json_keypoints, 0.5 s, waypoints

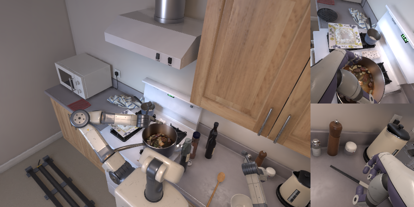R 654 -314 1061, 21 13 -97, 72 -69 6, 19, tips 17 22 107, 17 69 108, 6 44 75, -10 40 66, -21 39 60. L 464 327 1266, 74 -29 -60, -12 -94 31, 96, tips 15 12 123, 21 -106 124, 4 -106 125, -13 -107 122, -28 -104 102. Base. Camera -308 -259 2145, 63 48 -61, 63 -78 4
{"right": {"points": [628.7, -329.5, 1177.3, 640.4, -300.1, 1059.8, 668.5, -327.4, 1062.4], "thumb": [16.7, 21.9, 106.8], "index": [17.0, 68.7, 107.9], "middle": [6.1, 43.5, 74.6], "ring": [-9.7, 40.4, 66.0], "little": [-21.1, 38.8, 59.6]}, "left": {"points": [375.2, 361.9, 1338.0, 457.7, 272.1, 1284.1, 471.2, 381.4, 1247.6], "thumb": [15.0, 12.0, 123.1], "index": [21.1, -105.6, 124.2], "middle": [3.9, -106.2, 125.3], "ring": [-12.6, -106.9, 121.5], "little": [-28.2, -104.4, 102.2]}, "base": [0.0, 0.0, 0.000]}

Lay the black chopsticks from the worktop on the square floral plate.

{"right": {"points": [687.8, -360.6, 1085.3, 679.8, -346.6, 965.0, 703.4, -373.2, 965.6], "thumb": [17.2, 23.4, 106.6], "index": [17.3, 67.5, 107.8], "middle": [6.3, 43.2, 74.9], "ring": [-9.5, 40.5, 66.6], "little": [-20.6, 38.9, 60.0]}, "base": [0.0, 0.6, 0.000]}
